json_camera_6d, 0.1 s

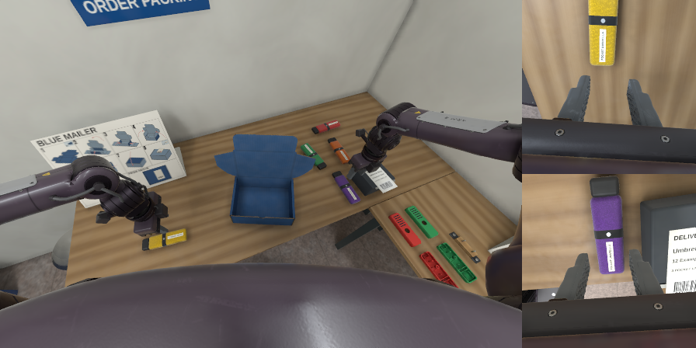R 375 0 756, 0 53 84, 94 -29 19, 44. L -313 157 615, 0 49 87, -21 -85 48, 41. Base. Head 0 57. Camera 757, 0 -54 -84
{"right": {"position": [0.375, 0.000, 0.756], "rotation": [-0.346, -0.794, 0.500, 0.938, -0.290, 0.189], "gripper": 0.044}, "left": {"position": [-0.313, 0.157, 0.615], "rotation": [-0.977, 0.184, -0.104, -0.211, -0.852, 0.479], "gripper": 0.041}, "base": [0.000, 0.000, 0.000], "head": [0.001, 1.002]}

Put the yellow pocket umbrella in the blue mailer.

{"right": {"position": [0.375, 0.000, 0.755], "rotation": [-0.346, -0.794, 0.500, 0.938, -0.290, 0.189], "gripper": 0.044}, "left": {"position": [-0.320, 0.162, 0.617], "rotation": [-0.976, 0.190, -0.110, -0.220, -0.846, 0.486], "gripper": 0.072}, "base": [0.000, 0.000, 0.000], "head": [0.001, 1.002]}
